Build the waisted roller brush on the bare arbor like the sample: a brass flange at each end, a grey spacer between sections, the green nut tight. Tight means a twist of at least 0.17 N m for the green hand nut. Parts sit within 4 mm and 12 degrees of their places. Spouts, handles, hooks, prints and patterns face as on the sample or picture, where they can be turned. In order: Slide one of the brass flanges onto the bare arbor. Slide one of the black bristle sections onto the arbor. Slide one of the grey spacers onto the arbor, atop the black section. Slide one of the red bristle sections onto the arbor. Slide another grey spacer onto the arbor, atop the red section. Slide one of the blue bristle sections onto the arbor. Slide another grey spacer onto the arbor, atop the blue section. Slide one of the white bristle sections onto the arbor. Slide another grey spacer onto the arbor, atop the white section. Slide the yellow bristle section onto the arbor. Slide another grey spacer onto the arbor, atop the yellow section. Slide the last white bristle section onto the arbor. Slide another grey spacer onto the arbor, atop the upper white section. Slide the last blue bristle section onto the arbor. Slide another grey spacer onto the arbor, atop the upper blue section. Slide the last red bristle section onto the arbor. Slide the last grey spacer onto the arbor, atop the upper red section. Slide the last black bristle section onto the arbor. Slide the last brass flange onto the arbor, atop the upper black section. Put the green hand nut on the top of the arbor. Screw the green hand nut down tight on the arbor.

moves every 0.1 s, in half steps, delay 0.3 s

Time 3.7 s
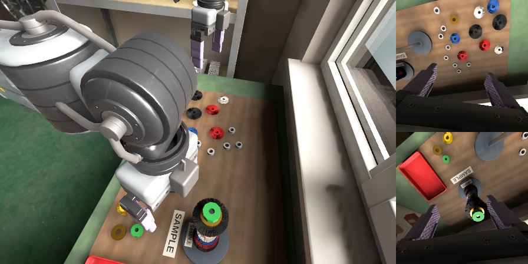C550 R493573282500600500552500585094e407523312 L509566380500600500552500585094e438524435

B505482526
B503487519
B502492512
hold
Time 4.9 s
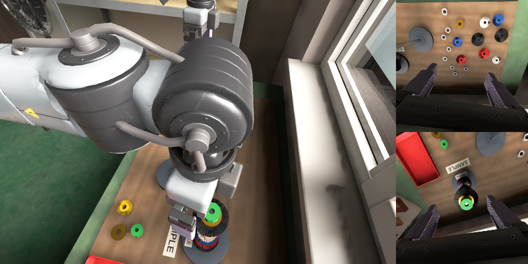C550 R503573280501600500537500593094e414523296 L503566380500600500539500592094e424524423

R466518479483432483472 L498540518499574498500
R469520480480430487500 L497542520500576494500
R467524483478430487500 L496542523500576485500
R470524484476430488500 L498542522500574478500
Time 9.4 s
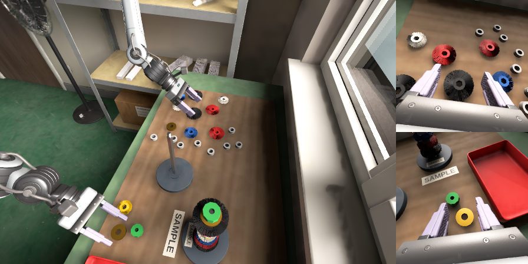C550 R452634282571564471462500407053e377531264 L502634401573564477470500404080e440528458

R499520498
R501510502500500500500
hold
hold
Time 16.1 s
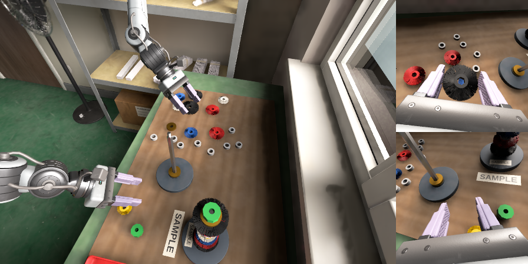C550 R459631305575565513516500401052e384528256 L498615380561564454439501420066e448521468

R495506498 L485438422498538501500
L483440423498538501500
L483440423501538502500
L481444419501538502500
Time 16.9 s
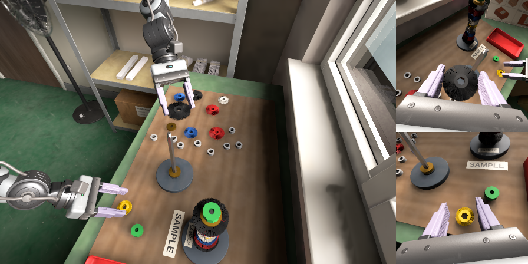C550 R452634300576565511514500401052e379528256 L490588346526565428406500467065e467514469

L489500444
L493504471
hold
hold
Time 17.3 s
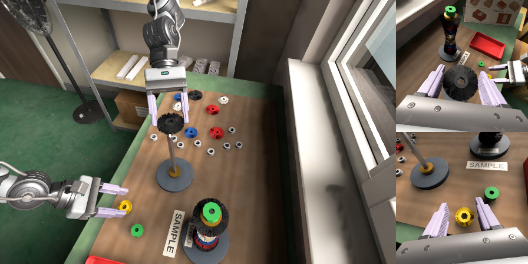C550 R452634300576565511514500401052e379528256 L486582328512564424401500485065e474520458

hold
L500506496500502500500
L501514491500506500500
L500518494
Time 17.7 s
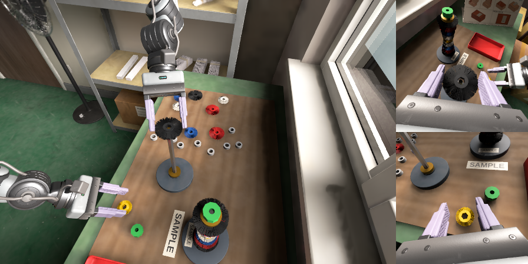C550 R452634301576565511514500401052e379528256 L486583326512564424401500485065e474522454

L500520500
L499524503
L500530500
L501542497
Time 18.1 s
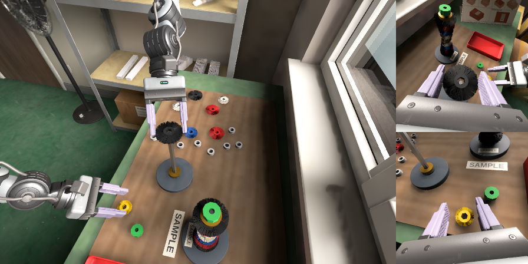C550 R452634300576565511514500401052e379528256 L486586325510564424401500487065e475522453

L500558500
L500574500
L500584500
L500588500
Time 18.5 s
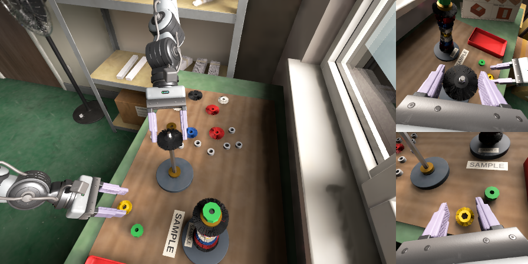C550 R452634300576565511514500401052e379528256 L486594325510564424401500487065e473524451

L500590500
L500590500
L501588502
L501580502
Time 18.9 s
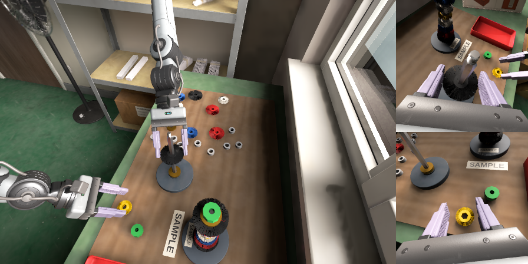C550 R452634300576565511514500401052e379528256 L486613325510564424401500487066e470529444

L500568500503500501514e499512449
L500544500e505506464
L503518501
hold
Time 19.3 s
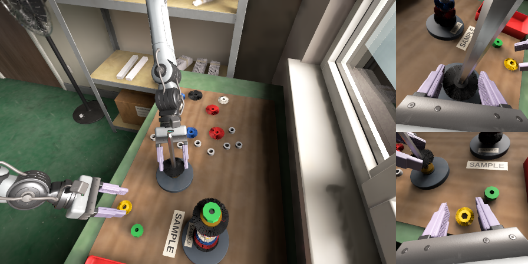C550 R452634300576565511514500401052e379528256 L485631325510564424401500487066e467534433

hold
L499500498
hold
hold
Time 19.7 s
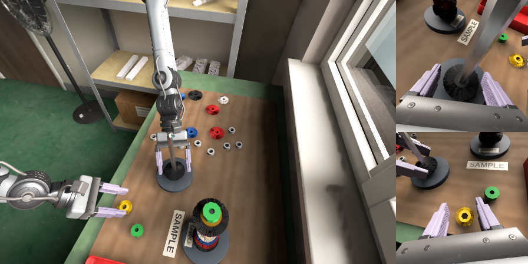C550 R452634301576565511514500401052e379527256 L486635325510565424401500487080e468534428

hold
L499492524
L498484550499496498460
L509480578500488500460
L517478592500484500460
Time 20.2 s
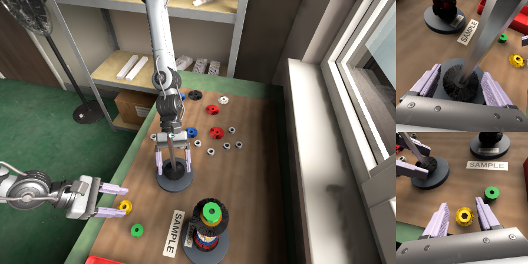C550 R452634300576565511514500401052e379527256 L486636325510565424401500487080e468534428

L522486599500482500500
L518498594498482501464
L505516567498486501500
L495528536499490498500
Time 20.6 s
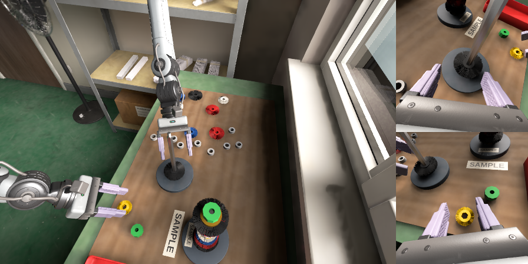C550 R452634300576565511514500401052e379527256 L487631340515565425402500480074e467531443

L494520513
hold
hold
hold
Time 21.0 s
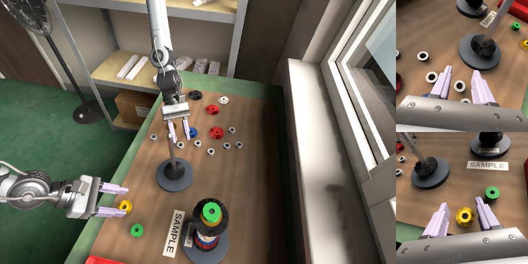C550 R452634301576565511514500401052e379527256 L489634356523564427405500470040e463528451

hold
hold
L500514500
L499528498
L499532496
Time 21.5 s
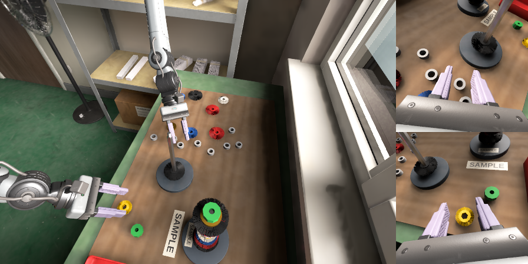C550 R452634300576565511514500401052e379527256 L489635356524564427405500469038e462529451

L499530498500500500477
L500520500
L500508500
L500502500
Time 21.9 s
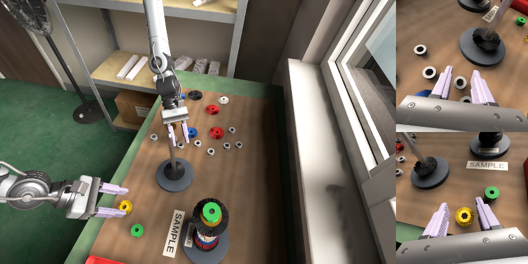C550 R452634300576565511514500401052e379527256 L489639356524564427405500469038e461531447

hold
hold
hold
hold
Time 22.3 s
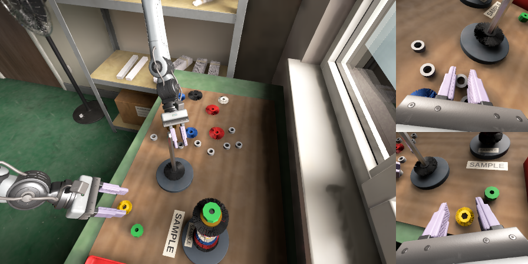C550 R452634300576565511514500401052e379527256 L489642356524564427405500469025e461532444

L499478498
L500450496
L500426489
L498408479
L496400469
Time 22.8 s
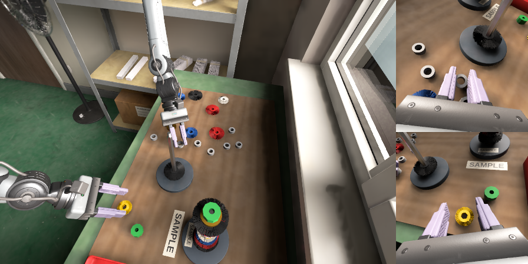C550 R452634300576565511514500401052e379527256 L489639355524564427405500469024e461531446

L499400464
L497400460e511478528
L497402458e510482520
L496404457e513486510
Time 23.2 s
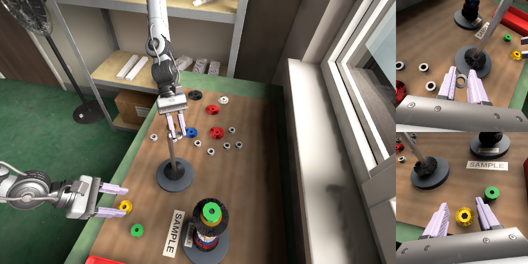C550 R452634300576565511514500401052e379527256 L488619350524565427405500469024e465524457

L498406451e513492501
L495414444
L493424438
L494448442
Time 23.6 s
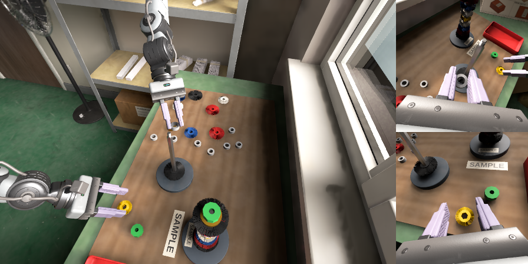C550 R452634300576565511514500401052e379527256 L488597341524564427405500469024e468520461

L498476451
L498494473
hold
hold
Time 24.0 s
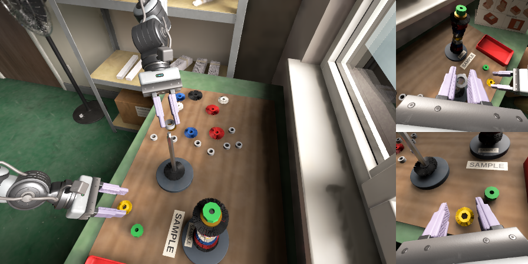C550 R452634300576565511514500401052e379527256 L486583329524564427405500469024e470522457

hold
L500506496
L501514491
L500518494
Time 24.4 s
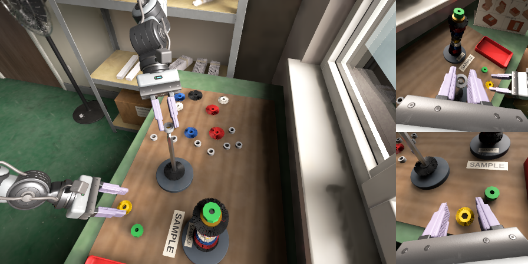C550 R452634301576565511514500401052e379527256 L486583327524564427405500469024e470524454

L499522498
L500526500501500502500
L500530500
L500540500
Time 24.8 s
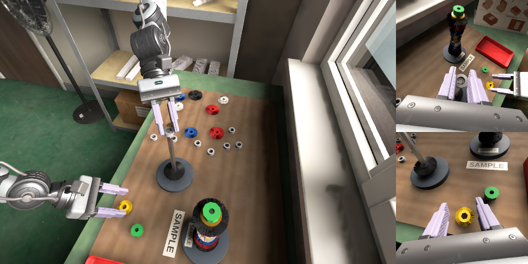C550 R452634300576565511514500401052e379527256 L486586325524564427405500469024e470525452

L498554501
L498568501
L500578500
L501584502
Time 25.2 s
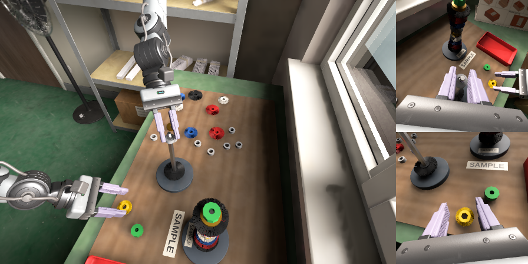C550 R452634300576565511514500401052e379527256 L486594325523565427405500469024e469526451

L500584500
L498584501
L500582500
L501576502
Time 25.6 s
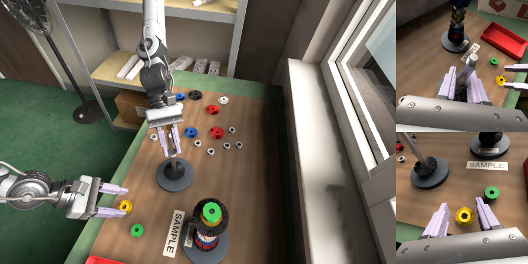C550 R452634300576565511514500401052e379527256 L486611325523565427405500469024e466530445

L500566500500500500514
L500542500
L500518500
hold
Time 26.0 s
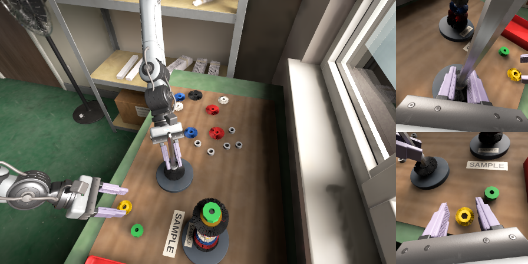C550 R452634300576565511514500401052e379527256 L486629325523564427405500469024e463534435

hold
hold
hold
hold
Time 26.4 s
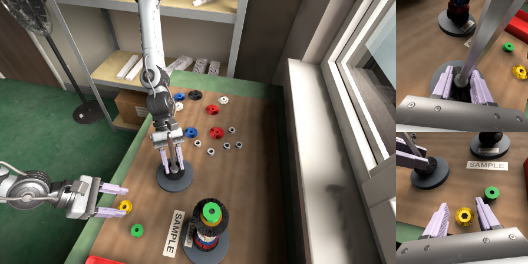C550 R452634300576565511514500401052e379527256 L486633325523564427405500469038e462536431

hold
L495494521
L494486545500498500534
L506484571500494500500
L527482580500488500500e494480567
L551486581499484498500
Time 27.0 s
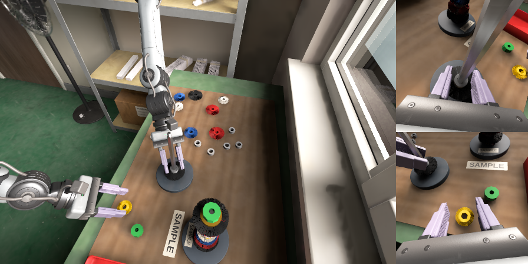C550 R452634300576565511514500401052e379527256 L486632327523564427405500469038e462535433

L566492575499482498500
L576496569500482500500
L580502567500482500500
L582506567500482500500
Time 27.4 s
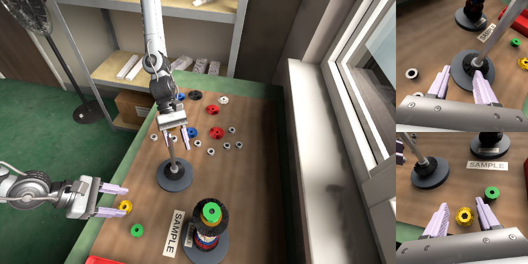C550 R452634301576565511514500401052e379527256 L491629343529565429408500462053e462531446

L579508565500482500500
L579512564500482500500
L571518560500482500500
L552522544500488500500
